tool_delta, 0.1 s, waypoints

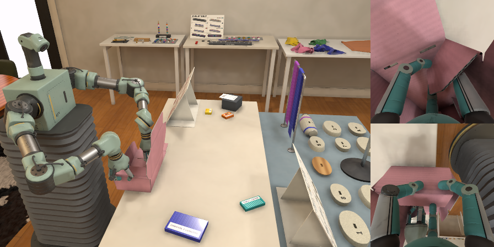R -298 862 1070, 8 96 28, -79 -11 60, 50, tips 0 -28 144, 22 9 142, -40 25 144. L -194 926 1260, 10 99 -4, 99 -10 -4, 0, tips 0 5 146, 11 -3 145, -6 -4 145. Base. Camera 942, -1 48 87, 100 2 0

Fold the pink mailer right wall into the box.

R509498522513516499497t500493503i509509504m505495503 L502496518502500500500t500489494i486505493m512507492 B500501500
